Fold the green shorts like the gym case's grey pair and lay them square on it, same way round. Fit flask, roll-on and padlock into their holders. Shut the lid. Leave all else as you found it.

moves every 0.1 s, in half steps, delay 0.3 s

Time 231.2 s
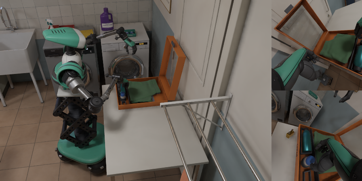C538 R463821672496600503541499591054t515512625i521581625m504581626r487582622l472584609e425779570 L482779750500600500411500545031t515476624i521430625m504430625r488430621l472428609e391764794

R458506552487534530500e540498558
R457506555484538529500e540494567
R457504555480542526500e539490572
R454506554477546524500e537486578
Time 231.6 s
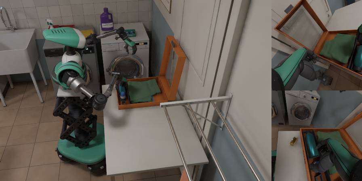C538 R455822681476597500555513583054t515512625i521581625m504581626r487582622l472584609e432779578 L482779750500600500411500545031t515476624i521430625m504430625r488430621l472428609e391764794

R455506551474550519500e535482583
R457506548473552510500e532476585
R463506540471554502500e526474586
R469506535472556495500e521470586
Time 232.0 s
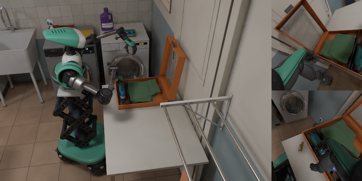C538 R445823692457590497572536560054t515512625i521581625m504581626r487582622l472584609e440777593 L482779750500600500411500545031t515476624i521430625m504430625r488430621l472428609e391764794

R473504530476556488500e514468586
R479504525479554482500e509468581
R485500522482550475500e503468578
R491500516485548472500e498470573
